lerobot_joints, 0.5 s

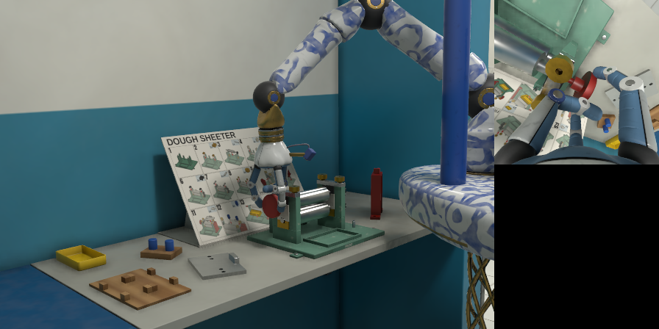R joints -62 45 25 94 -26 50 -23, 161 483 115, 3 -5 -100, -52 85 -6, 54, tips 0 28 103, 34 17 148, -34 17 148. Torso joints 589. Base. Camera -1122 774 407, 97 -17 -15, -18 -98 -3
{"j1.pos": -61.8, "j2.pos": 45.0, "j3.pos": 24.9, "j4.pos": 93.8, "j5.pos": -26.1, "j6.pos": 49.8, "j7.pos": -22.9, "grip.pos": 38, "thumb_x.pos": 0.0, "thumb_y.pos": 28.1, "thumb_z.pos": 102.8, "index_x.pos": 34.4, "index_y.pos": 17.3, "index_z.pos": 148.0, "middle_x.pos": -34.0, "middle_y.pos": 16.8, "middle_z.pos": 148.3, "t1.pos": 589.2, "forward.pos": 0.0, "left.pos": 0.0, "turn_left.pos": 0.0}

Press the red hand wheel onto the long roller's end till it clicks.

{"j1.pos": -60.6, "j2.pos": 44.0, "j3.pos": 24.9, "j4.pos": 95.8, "j5.pos": -26.1, "j6.pos": 48.8, "j7.pos": -23.5, "grip.pos": 28, "thumb_x.pos": 0.0, "thumb_y.pos": 28.0, "thumb_z.pos": 102.8, "index_x.pos": 23.7, "index_y.pos": 15.9, "index_z.pos": 145.9, "middle_x.pos": -23.2, "middle_y.pos": 15.0, "middle_z.pos": 146.4, "t1.pos": 589.2, "forward.pos": 0.0, "left.pos": 0.1, "turn_left.pos": 0.0}
